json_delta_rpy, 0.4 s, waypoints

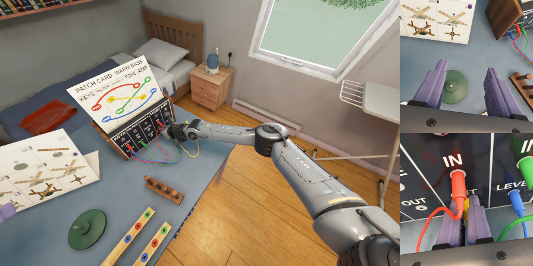R 755 -88 56, 78 29 -56, 35 -94 0, 11. L 459 328 355, 64 -8 -77, -12 -99 1, 50. Base. Camera 224 -36 689, 51 -29 -81, -49 -87 0

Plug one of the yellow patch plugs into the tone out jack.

{"right": {"position": {"x": 0.0, "y": -0.1, "z": 0.9}, "grip": 0.22}, "left": {"position": {"x": 0.4, "y": -0.2, "z": 0.0}}, "base": {"forward": -0.1, "left": 0.0, "turn_left": 0.0}}
